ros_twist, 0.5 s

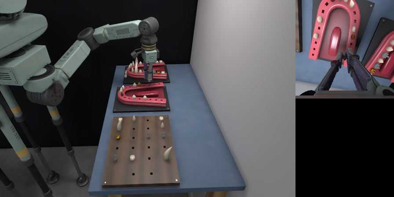R 650 222 94, 0 0 -100, -41 91 0, 12. Camera 770 -622 584, -12 80 -59, 99 14 -1

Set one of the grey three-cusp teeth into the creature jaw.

twist: {linear: {x: -0.002, y: 0.031, z: -0.012}, angular: {x: -0.01, y: 0.00, z: -0.15}}
gripper: {position: 0.000}
